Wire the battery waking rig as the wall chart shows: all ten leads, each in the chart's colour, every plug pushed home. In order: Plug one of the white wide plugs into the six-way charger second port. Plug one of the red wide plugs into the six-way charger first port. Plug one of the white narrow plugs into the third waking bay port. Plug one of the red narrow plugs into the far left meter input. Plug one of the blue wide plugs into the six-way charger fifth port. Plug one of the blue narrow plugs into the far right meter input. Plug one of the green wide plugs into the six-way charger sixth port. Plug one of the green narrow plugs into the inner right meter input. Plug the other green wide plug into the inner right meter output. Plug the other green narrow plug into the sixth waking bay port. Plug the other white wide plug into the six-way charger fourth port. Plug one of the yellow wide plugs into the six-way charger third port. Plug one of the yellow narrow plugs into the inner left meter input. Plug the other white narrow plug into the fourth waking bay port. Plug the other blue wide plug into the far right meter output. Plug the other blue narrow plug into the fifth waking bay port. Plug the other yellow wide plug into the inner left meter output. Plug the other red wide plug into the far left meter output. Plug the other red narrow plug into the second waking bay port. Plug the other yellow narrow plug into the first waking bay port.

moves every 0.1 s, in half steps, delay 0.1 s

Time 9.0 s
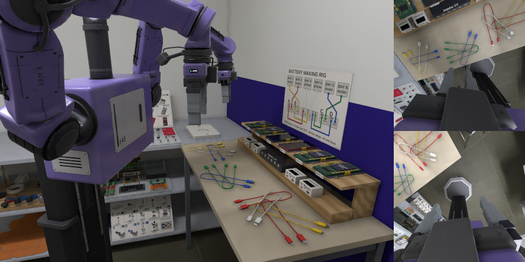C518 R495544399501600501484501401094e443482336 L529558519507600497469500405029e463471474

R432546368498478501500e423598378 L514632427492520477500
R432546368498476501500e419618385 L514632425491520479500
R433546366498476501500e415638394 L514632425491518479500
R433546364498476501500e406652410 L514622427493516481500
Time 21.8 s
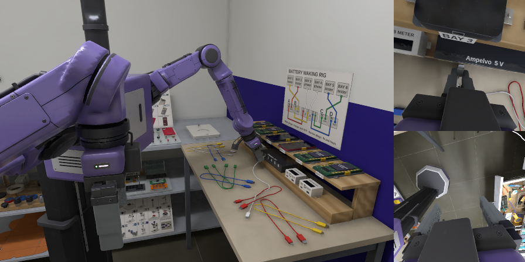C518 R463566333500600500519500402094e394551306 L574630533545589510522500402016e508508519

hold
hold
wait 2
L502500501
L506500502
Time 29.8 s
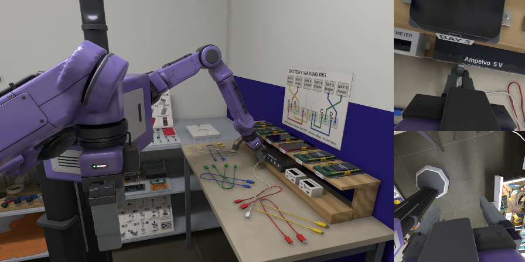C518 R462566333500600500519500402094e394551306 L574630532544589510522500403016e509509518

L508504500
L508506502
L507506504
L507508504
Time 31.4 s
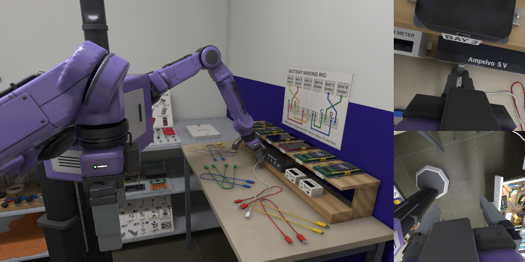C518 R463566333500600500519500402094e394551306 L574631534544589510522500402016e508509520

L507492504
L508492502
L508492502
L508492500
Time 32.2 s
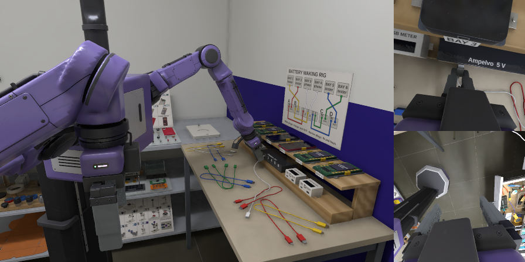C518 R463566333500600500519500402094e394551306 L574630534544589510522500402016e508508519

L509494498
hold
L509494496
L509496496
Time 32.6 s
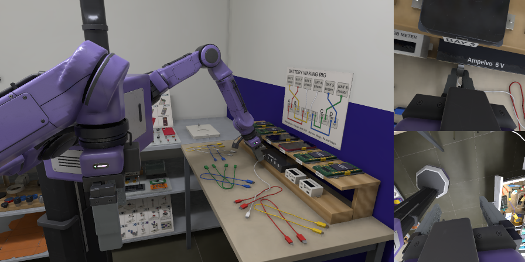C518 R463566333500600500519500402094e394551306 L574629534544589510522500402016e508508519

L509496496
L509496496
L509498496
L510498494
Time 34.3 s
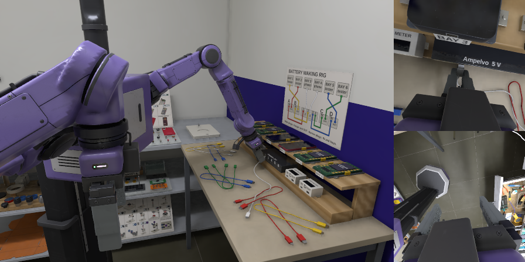C518 R463566333500600500519500402094e394551306 L574630532544589510522500402016e509508517

hold
L508504502
L507506504
hold
L507506504
L507506504
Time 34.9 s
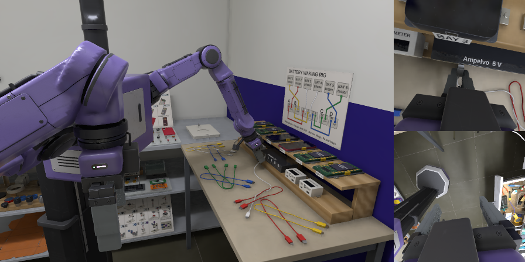C518 R462566333500600500519500402094e394551306 L574630532545589510522500402016e509509518

L507508506
L506508508
L506510508
L506508508
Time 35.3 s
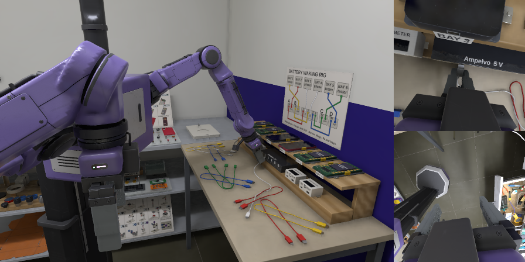C518 R463566333500600500519500402094e394551306 L574631532544589510522500402016e509509518

L506504508
L506502508
hold
hold
L506500508
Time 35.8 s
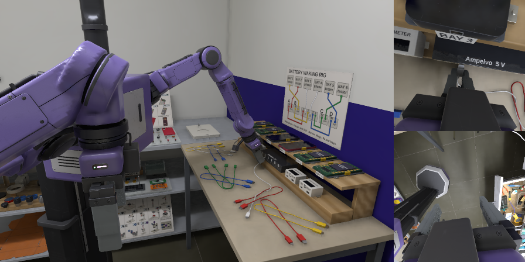C518 R463566333500600500519500402094e394551306 L574631533544589510522500402016e509510519

L506500510
L505500512
hold
L507498506
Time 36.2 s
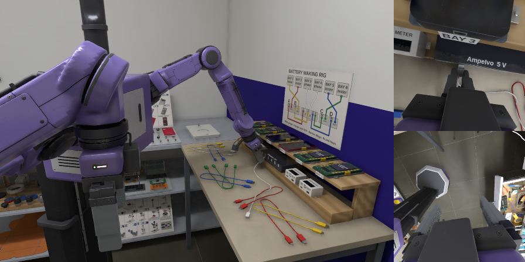C518 R463566333500600500519500402094e394551306 L574631533544589510522500402016e509510520

L507498506
hold
L507496506
hold
L507494506
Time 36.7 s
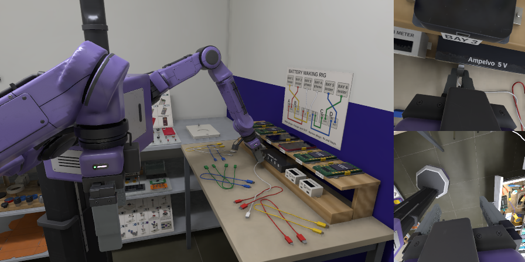C518 R463566333500600500519500402094e394551306 L574631534544589510522500402016e509510520

hold
L507494504
L507494504
L507492504
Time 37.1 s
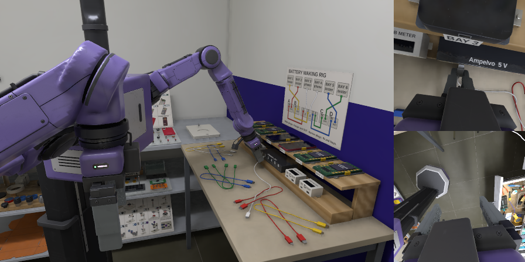C518 R463566333500600500519500402094e394551306 L574631534544589510522500402016e508509520

L508492502
L508492502
hold
L508494500
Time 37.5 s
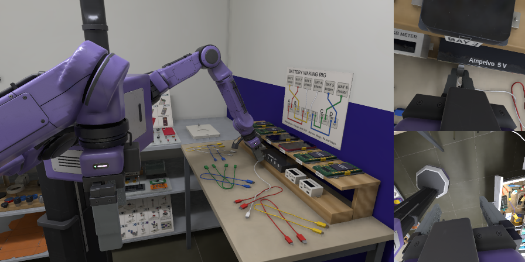C518 R463566333500600500519500402094e394551306 L574630534544589510522500402016e508509519

L508492500
hold
L509494498
hold
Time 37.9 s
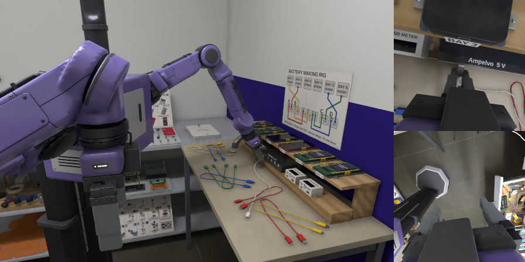C518 R463566333500600500519500402094e394551306 L574629534544589510522500402016e508508519

L509494498
hold
L509494496
L509496496
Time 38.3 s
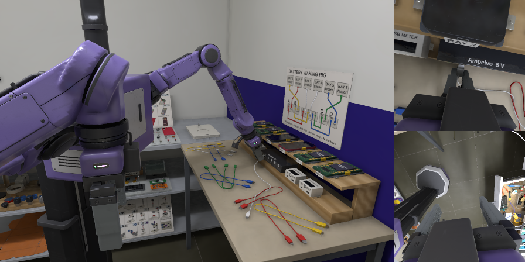C518 R463566333500600500519500402094e394551306 L574629534544589510522500402016e508508519

L509496496
L509496496
L510496494
hold
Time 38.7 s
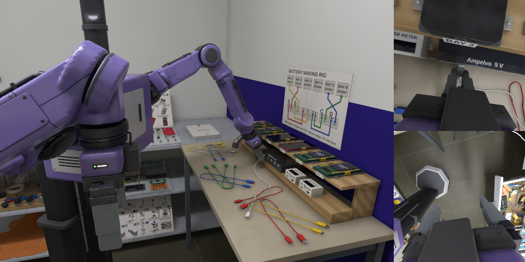C518 R463566333500600500519500402094e394551306 L574629534544589510522500403016e508508518

hold
L509498496
hold
L509500496
hold
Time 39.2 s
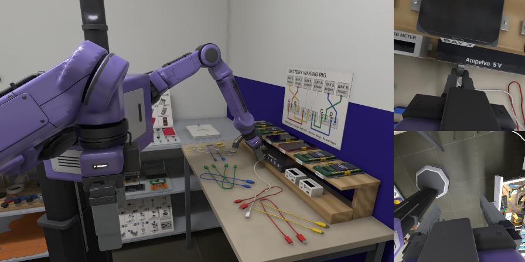C518 R463566333500600500519500402094e394551306 L574628533544589510522500403016e508507518

hold
hold
L490506497
L483508495
L480508497
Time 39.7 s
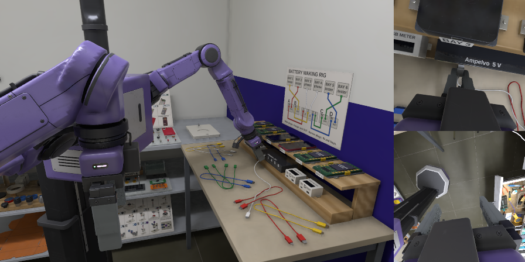C518 R463566333500600500519500402094e394551306 L574628533544589510522500402016e508507518

L486504498
hold
L496500499
hold
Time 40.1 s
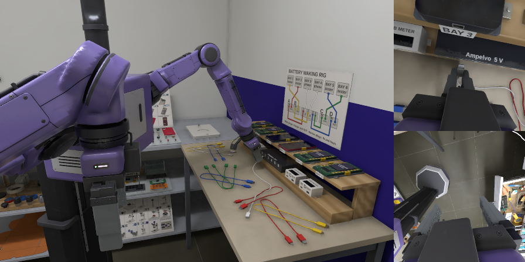C518 R463566333500600500519500402094e394551306 L572630532545589510522500402016e507507520

hold
L481502495498488506500
L461504490497474512500
L446514485493454519500
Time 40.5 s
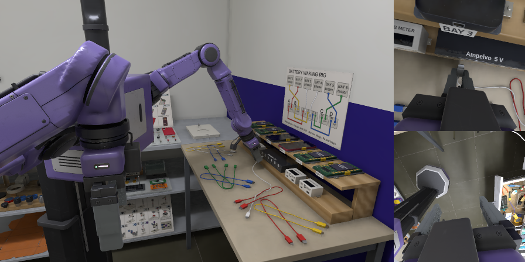C518 R463566333500600500519500402094e394551306 L571630532544589510523500403016e507507519

L445524481491442525500
L459538485489438526500
L474548489487444524500
L488550492489456518500
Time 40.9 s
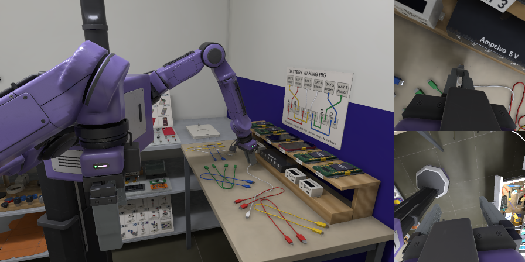C518 R463566333500600500519500402094e394551306 L563633530529594516549500413016e512507502

L493544496491468512513
L496528499494482507500
L498514499
L500504500
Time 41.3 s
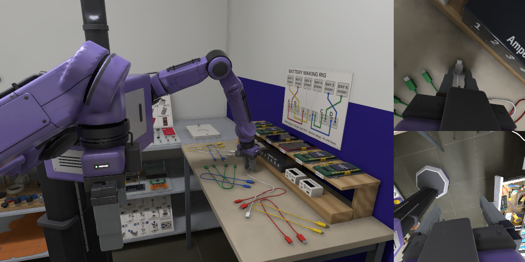C518 R463566333500600500519500402094e394551306 L561640529518597516567500426029e516515493

hold
hold
L500496500
L498470499
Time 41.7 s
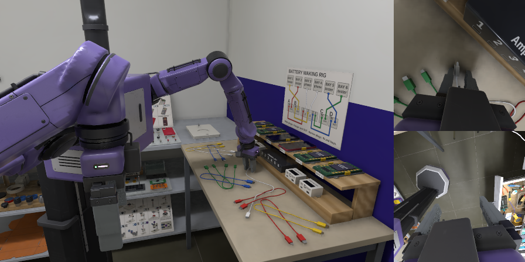C518 R463566333500600500519500402094e394551306 L561641529517597516567500426029e517516492

L499440498
L497408497
L497394497
L495402496
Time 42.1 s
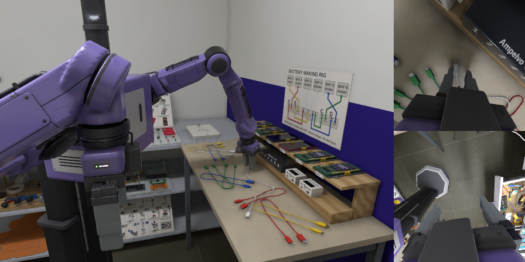C518 R463566333500600500519500402094e394551306 L561633528517597516567500426029e514510491

L496422499
L498452499
hold
hold
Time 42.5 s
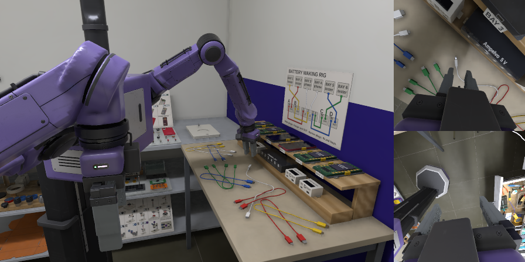C518 R463566333500600500519500402094e394551306 L560619528518597516567500426029e509501487

hold
hold
L505526514499490502471
L510554525499480502500
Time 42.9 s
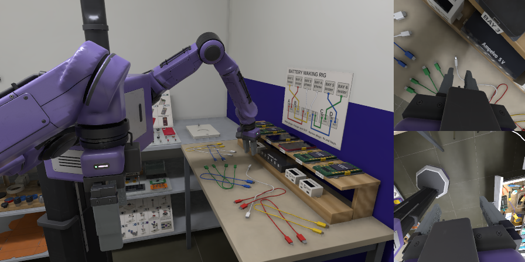C518 R463566333500600500519500402094e394551306 L560618528517597516567500426029e509500486

L514582533498468501500
L514592531498462501500
L510584523498466501500e535582501
L505564514498476499500
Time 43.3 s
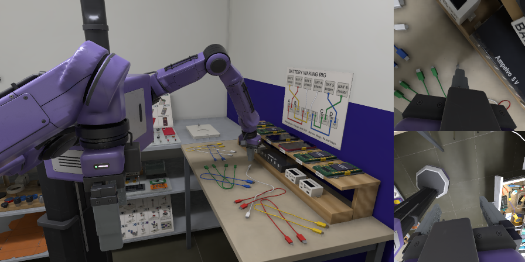C518 R463566333500600500519500402094e394551306 L562631533513598517579500439000e514510488

R498500499 L496536507
L490514508501494498500
L483506510500498500500
L480506511
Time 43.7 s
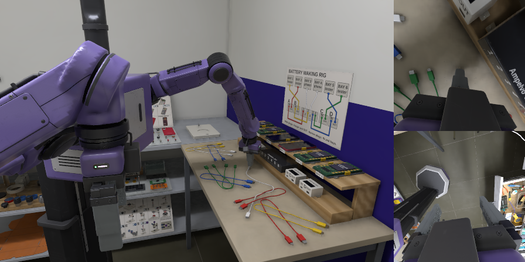C518 R463566333500600500519500402094e394551306 L562637534512598518584500445000e517518488

L480508513
L480512513
L480518513
L485524510
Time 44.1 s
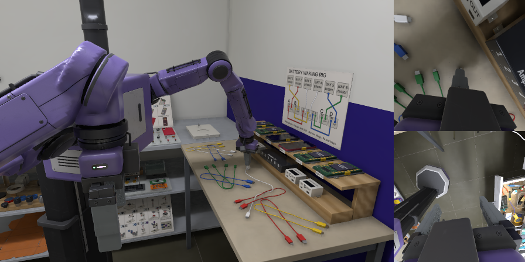C518 R462566333500600500519500402094e394551306 L559637536512598518584500446000e517516490

hold
hold
L499500502
L500490500502500499529
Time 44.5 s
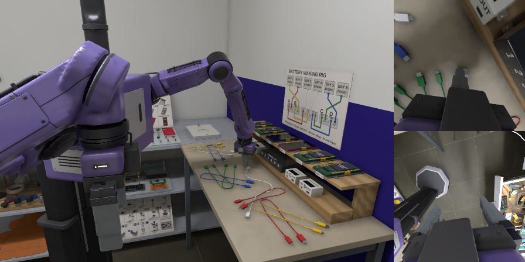C518 R463566333500600500519500402094e394551306 L557639537512598518584500445000e517517492

L501466496507500496500
L503438490515500490500
L503414482525500484500
L501402480532500480500
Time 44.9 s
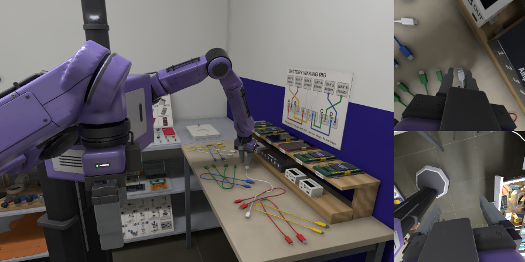C518 R463566334500600500519500402094e394551306 L558633536515596522584500445029e516514490

L503410482530500481500
L503426488523500485500
L502456494515500492500
L501478498
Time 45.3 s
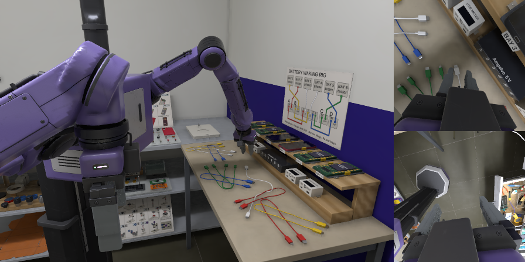C518 R463566333500600500519500402094e394551306 L558619533524590537584500445029e510505476

hold
hold
hold
hold
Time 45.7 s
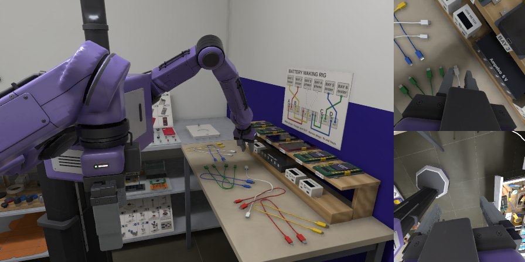C518 R463566333500600500519500402094e394551306 L558617533525589539584500445029e508504473

L500520500500486500500
L498542499500472500500
L499566498500454500500
L497576495500444500500
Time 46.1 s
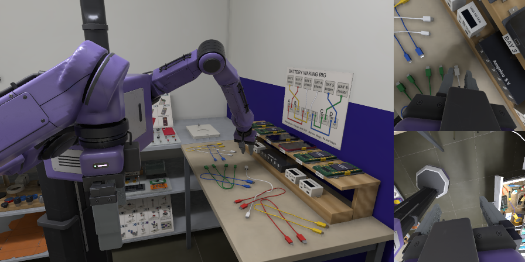C518 R463566333500600500519500402094e394551306 L558621533521589541588500453029e509508470

L498582493500448500500
L497582495500458500500
L497572497
L498558499
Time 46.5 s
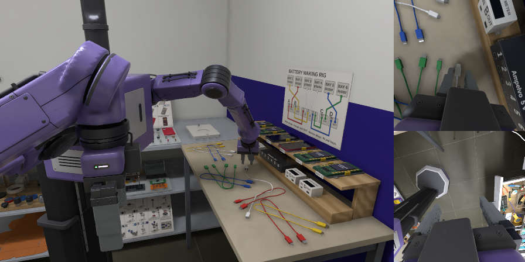C518 R463566333500600500519500402094e394551306 L558634533509589545598501479029e512527461

L499536502501496498500
L500518500501498498471
hold
L498500499
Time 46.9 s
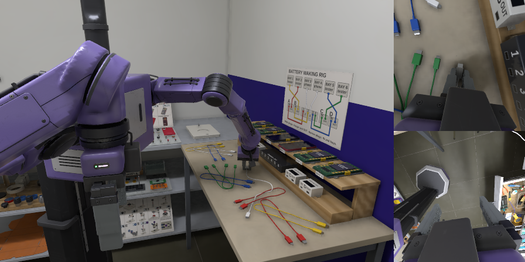C518 R463566333500600500519500402094e394551306 L558640533508589546598500482016e513534461

hold
hold
hold
L500474500500502500500
L502448501500508500500e495442509
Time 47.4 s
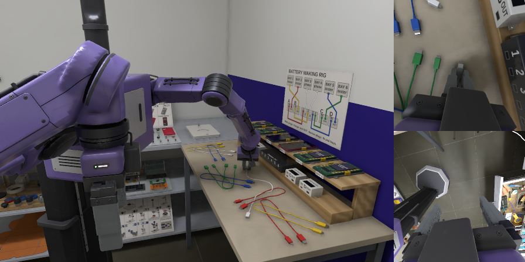C518 R463566333500600500519500402094e394551306 L557640533508589545598500482016e513534461

L504428501498532499500e495398534
L502426501498558501500e495366573
L502434501499578502500e490352613
L503442497499588502500
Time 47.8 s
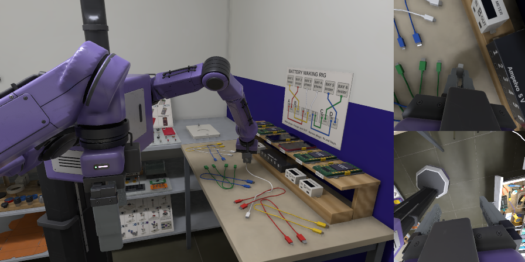C518 R463566333500600500519500402094e394551306 L558629533517589543593500464016e512521465

L508448494498592501500
L513452489498594501500
L525466486498594501500
L535486487498592499500
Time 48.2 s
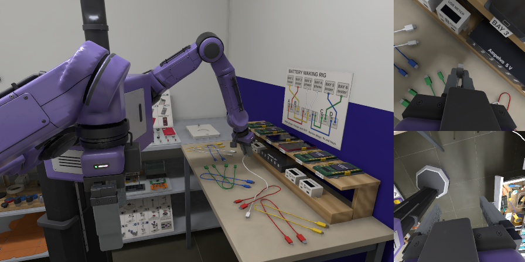C518 R463566333500600500519500402094e394551306 L559621532534589529563501423016e508499490

L550514493498578499500
L558536501498558499500
L556546509500534500500
L547544511
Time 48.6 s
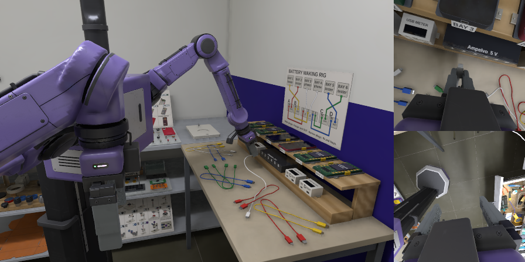C518 R463566333500600500519500402094e394551306 L567623531543590511526500403016e504498513

L529528508
L514514504500502500500
hold
hold
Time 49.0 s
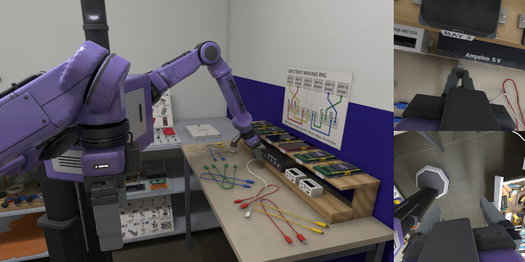C518 R463566333500600500519500402094e394551306 L572627532543590510522500402016e507505517

hold
hold
L504502501
L508502502
L514502504
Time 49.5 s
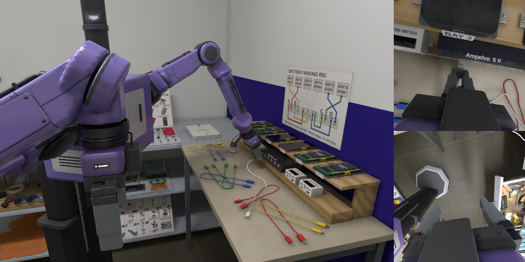C518 R463566333500600500519500402094e394551306 L572628532543590510522500402016e507505517

L515500504
L518500503
L518500503
L514500502501500498500
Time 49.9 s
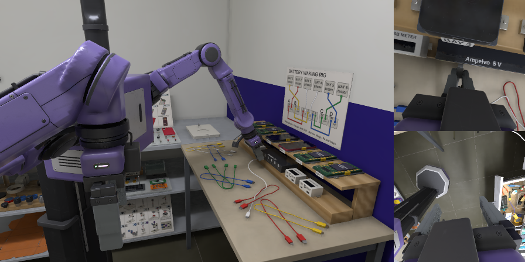C518 R463566333500600500519500402094e394551306 L574628533543590510522500402016e508507517

hold
hold
hold
hold
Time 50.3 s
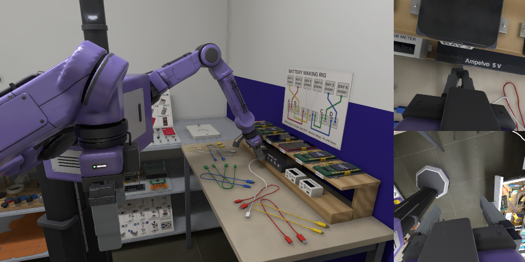C518 R463566333500600500519500402094e394551306 L574628533543590510522500402016e508507517

hold
L514500504
L520500503
L524500504
L526500505
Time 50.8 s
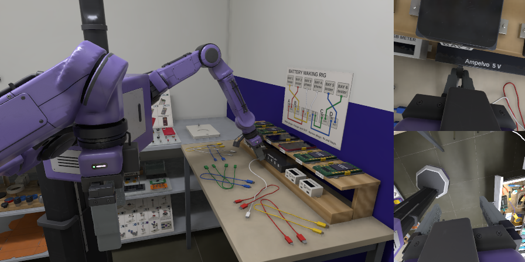C518 R462566333500600500519500402094e394551306 L575628533542590510521500402016e509508517

hold
hold
hold
L506500502
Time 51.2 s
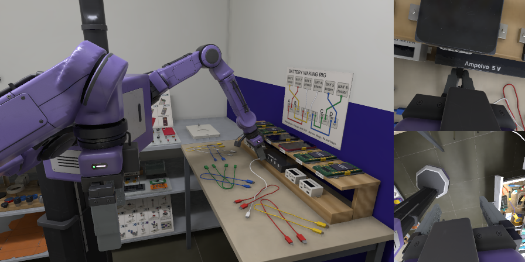C518 R462566333500600500519500402094e394551306 L576628533542590509522500402016e509508517

L498500499
hold
hold
L499500498
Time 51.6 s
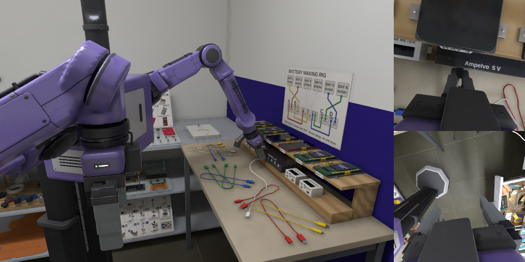C518 R463566333500600500519500402094e394551306 L576628533543590510522500402016e509507517

hold
hold
L499500498500500500510
L499498498500500500504
hold
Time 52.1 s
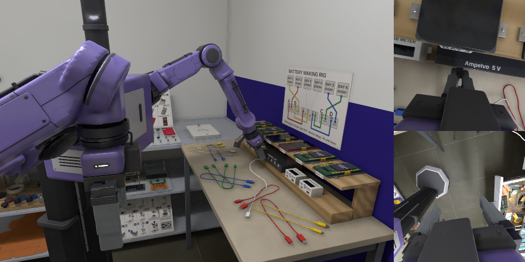C518 R463566333500600500519500402094e394551306 L576628533544589510522500402021e509508517

hold
L496496499
L483480495
L469460485500504500500
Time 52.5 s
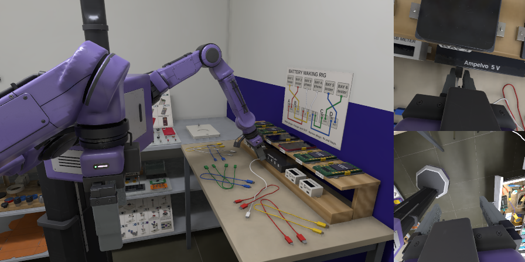C518 R463566333500600500519500402094e394551306 L576628533544589510522500402020e509507517

L452446462500520500500
L442446441500542500509
L442460422500562500500
L450474418500574500500
